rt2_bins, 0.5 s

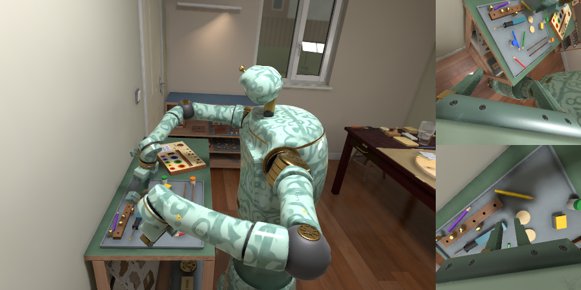R 552 -95 82, 19 -9 -98, -44 -90 0, 25. L 425 296 220, 2 -60 -80, -68 -59 43, 105. Base. Camera 367 873 735, -11 -90 -41, -99 10 6

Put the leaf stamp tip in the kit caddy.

0 154 186 116 128 128 144 197 128 128 128 128 128 128 11 128 128 128
